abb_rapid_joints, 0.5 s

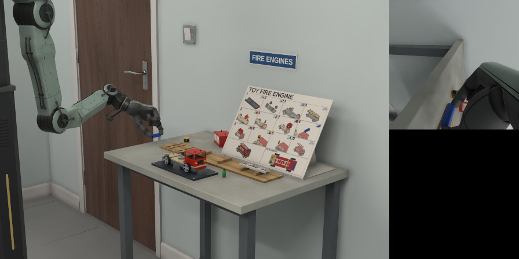R joints -20 3 101 -53 -76 2, 582 -29 46, 1 -76 -64, 100 0 1, 23, tips 20 27 148, 20 85 150, 8 53 77, -13 50 69. Torso joints 653. Base. Camera -820 -1955 648, 63 74 -24, 76 -65 0
MoveAbsJ [-19.6,3.0,100.9,-53.2,-76.1,2.0], vmax, fine, tool0;
g_MoveTo 22.8;
Set_thumb [19.7,27.2,148.3];
Set_index [19.9,84.9,149.8];
Set_middle [7.8,53.3,76.6];
Set_ring [-13.3,49.7,68.8];
Set_torso [652.7];
Set_base [0.0,0.0,0.0];

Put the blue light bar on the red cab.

MoveAbsJ [-16.4,1.5,107.0,-51.0,-76.5,-3.7], vmax, fine, tool0;
g_MoveTo 7.7;
Set_thumb [20.5,39.0,145.8];
Set_index [21.2,72.7,147.6];
Set_middle [7.8,53.6,75.4];
Set_ring [-14.3,52.3,67.1];
